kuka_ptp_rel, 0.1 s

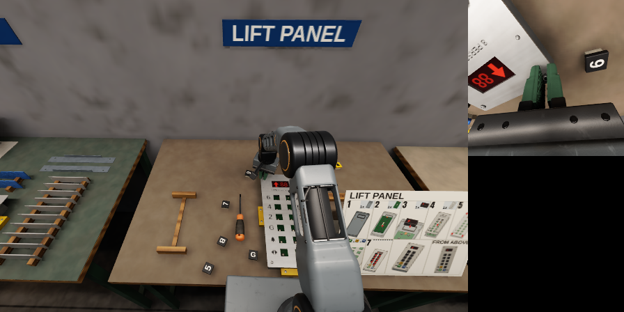R joints -7 54 80 0 46 -152, 596 62 53, 0 0 -100, 37 93 0, 8. Torso joints 579. Base. Camera 21 170 758, 70 3 -72, 4 -100 0

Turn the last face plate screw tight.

PTP_REL {A1 0.00, A2 -0.02, A3 0.04, A4 0.04, A5 -0.06, A6 12.60}
GRIP(0.0)
